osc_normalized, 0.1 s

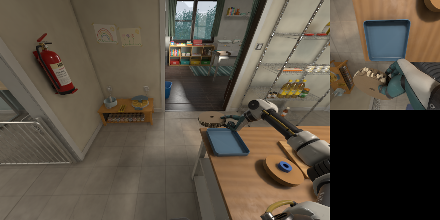R 474 -561 209, 80 50 -33, -30 -13 -94, 15, tips 16 26 124, 15 67 125, 7 45 63, -10 43 56, -22 42 51. Base. Head -20 36. Camera 80 -37 706, 75 -28 -60, -34 -94 0

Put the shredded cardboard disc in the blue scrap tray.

[-0.068, -0.091, -0.082, -0.020, 0.010, -0.048, 1.00, 0.000, 0.000, 0.000, 0.000, 0.000, 0.000, 0.000, 0.000, 0.000, 0.000, 0.000, 0.000, 0.000, 0.000, 0.000, 0.000, 0.000, 0.000, 0.000, 0.000]
